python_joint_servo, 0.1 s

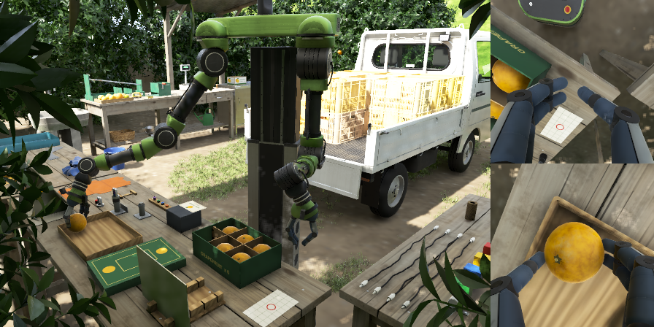R joints 50 30 48 34 -51 99, 503 -680 885, 0 -24 -97, -98 -17 4, 73, tips 0 -44 145, 12 45 147, -12 46 147. L joints 2 -10 110 -35 -99 -95, 399 277 945, 1 -10 -99, -6 99 -10, 14, tips 0 16 145, 12 -15 147, -12 -15 147. Torso joints 783. Base. Camera 1523 578 1590, -87 -39 -30, -41 91 -1
right.servo_j([0.872, 0.518, 0.831, 0.599, -0.896, 1.732])
right.gripper.move(0.073)
right.move_thumb(0.000, -0.044, 0.145)
right.move_index(0.012, 0.045, 0.147)
right.move_middle(-0.012, 0.046, 0.147)
left.servo_j([0.032, -0.166, 1.922, -0.603, -1.734, -1.650])
left.gripper.move(0.014)
left.move_thumb(0.000, 0.016, 0.145)
left.move_index(0.012, -0.015, 0.147)
left.move_middle(-0.012, -0.015, 0.147)
torso.move(0.783)
base.move(0.000, 0.000, 0.000)

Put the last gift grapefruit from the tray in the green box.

right.servo_j([0.872, 0.513, 0.842, 0.596, -0.901, 1.737])
right.gripper.move(0.057)
right.move_thumb(0.000, -0.029, 0.143)
right.move_index(0.012, 0.032, 0.146)
right.move_middle(-0.012, 0.030, 0.146)
left.servo_j([0.033, -0.167, 1.922, -0.602, -1.734, -1.651])
left.gripper.move(0.013)
